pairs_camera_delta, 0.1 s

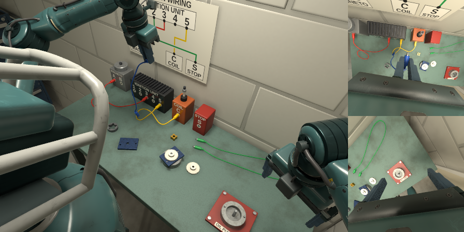R 244 170 450, 13 64 75, 46 63 -62, 110. L -84 -190 691, 16 56 81, 73 49 -48, 12. Base. Camera 665, 3 -71 -70

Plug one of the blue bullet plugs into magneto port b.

R: position x=+0 y=+0 z=+0 | L: position x=-44 y=-17 z=+32 rotation rx=+0.3 ry=-1.4 rz=-0.7 grip=-12 | base forward=+0 left=+0 turn_left=+0.0
